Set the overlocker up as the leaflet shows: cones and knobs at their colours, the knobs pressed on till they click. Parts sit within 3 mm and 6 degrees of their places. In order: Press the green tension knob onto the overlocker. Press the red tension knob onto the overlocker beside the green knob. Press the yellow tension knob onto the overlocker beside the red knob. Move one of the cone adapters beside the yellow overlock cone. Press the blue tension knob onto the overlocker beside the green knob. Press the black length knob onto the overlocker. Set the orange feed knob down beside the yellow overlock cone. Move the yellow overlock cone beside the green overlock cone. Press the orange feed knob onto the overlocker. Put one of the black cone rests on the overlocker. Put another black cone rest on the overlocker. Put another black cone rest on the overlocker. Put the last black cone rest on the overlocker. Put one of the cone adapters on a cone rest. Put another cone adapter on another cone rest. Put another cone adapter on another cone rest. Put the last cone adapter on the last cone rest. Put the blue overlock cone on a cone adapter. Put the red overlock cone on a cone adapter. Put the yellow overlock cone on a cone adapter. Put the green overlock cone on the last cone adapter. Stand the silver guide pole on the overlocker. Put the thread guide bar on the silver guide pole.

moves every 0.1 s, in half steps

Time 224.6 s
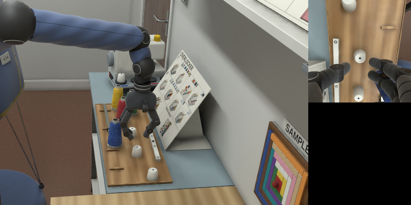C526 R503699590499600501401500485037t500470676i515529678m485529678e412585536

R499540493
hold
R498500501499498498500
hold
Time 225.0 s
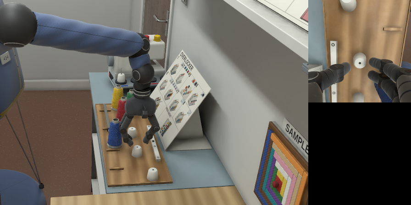C526 R503705588500600500401500484037t500470676i515529678m485529678e413587536

hold
R498510501
R500524500e510532490
R499530498e514550482
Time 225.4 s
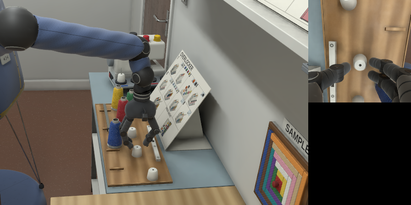C526 R503709588500600500401500484037t500470676i515529678m485529678e414590535

R497530500
R497522502
R498514504
R498506501
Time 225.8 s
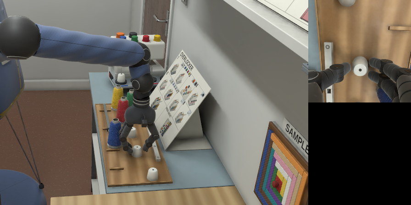C526 R503713588500600500401500484037t500470676i515529678m485529678e415595533

R498500501
hold
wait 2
Rt500503501i500497501m500495500
Rt500504501i500496501m500494500
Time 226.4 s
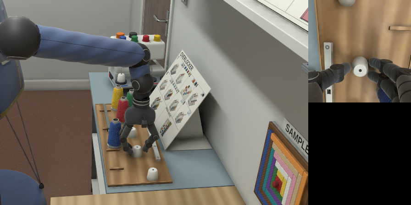C526 R503714588500600500401500484034t500471677i515528678m485527678e415595533

Rt500504500i500495500
Ri500498500m500499500
Rt500508497i500494498m500494498
Rt500516495i500488496m500488496
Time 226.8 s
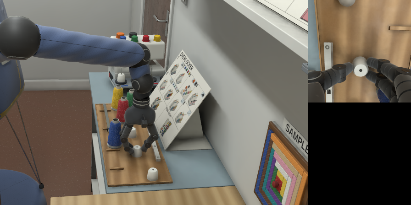C526 R503714588500600500401500484024t500477676i515523678m485522678e415595533

Rt500519493i500485495m500484495
Rt500516494m500487496
hold
Rt500513495i500488496m500489496
Rt500512496i500489497m500490497
Ri500490497m500491497
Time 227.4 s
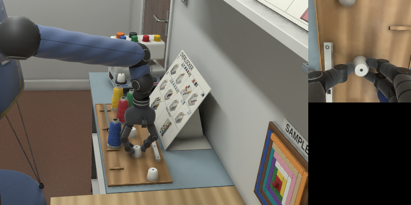C526 R503714588500600500401500484021t500478676i515522678m485520677e415595533

R498494501t500511496
R498480504m500492497
R497462510t500510497i500491497m500492498
R498444530m500493498
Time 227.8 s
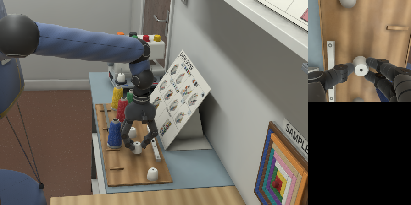C526 R503709589500600500401500484021t500478676i515522678m485521677e415594533

R499436554t500509497
R498440578i500492498e523464543
R499448595t500508497i500493498m500494498
R498458604
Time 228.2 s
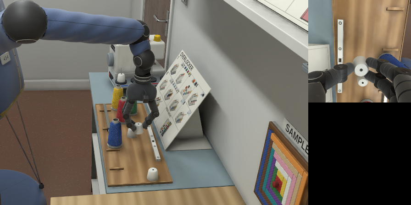C526 R503697607500600500401500484021t500478676i515522678m485521677e418586541

R499464605500498500500m500495499
R499470605t500507498e540476560
R498472608e539476563
R497474609i500494498e539482563
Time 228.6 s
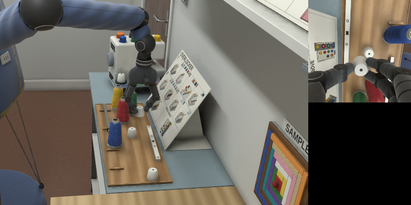C526 R504692626500600499401500483022t500477676i515522678m485521678e426580554

R497476609
R498476608t500506498i500495498m500496499
R500476607
R498476608500498500500t500505498e534484572
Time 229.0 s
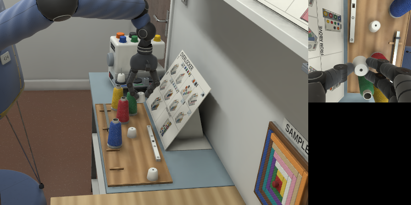C526 R504686652500600499401500483022t500477676i515522678m485521678e435577569

R497476609e532484576
R497476609e529484579
R498476608e516466589
R498476608503498500500t500507497i500494498m500495498e513464591
